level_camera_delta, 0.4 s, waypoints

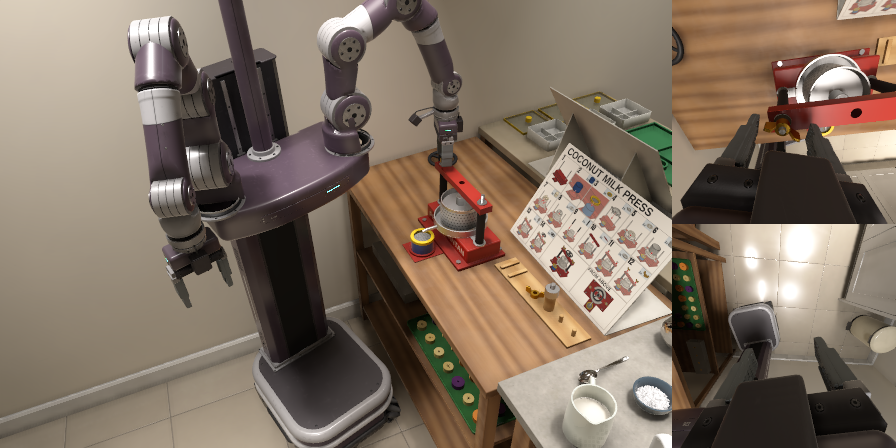R -336 733 740, 1 100 -1, -83 0 -56, 78. L 222 841 1312, 0 100 -1, 2 -1 -100, 64. Base. Camera 1831, -7 63 78, 99 11 0

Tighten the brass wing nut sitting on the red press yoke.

R500500500 L524496460499500499500 B500500500
